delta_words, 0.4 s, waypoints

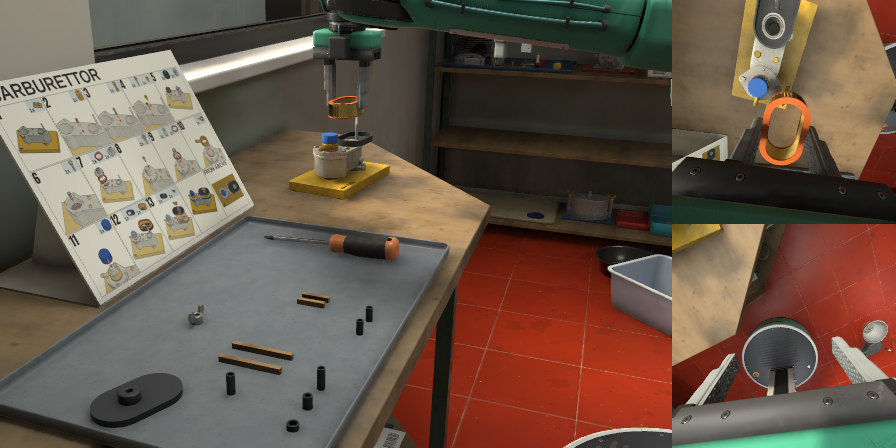R 336 145 1359, 0 100 0, 60 0 80, 110. L 21 227 1257, 1 100 0, 92 -1 -39, 48. Base. Camera 404, 0 34 94, 100 -1 0

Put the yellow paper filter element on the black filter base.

R away 1 L right 17 down 14 away 117 cw 5 tipleft 1 close 10 B500500500
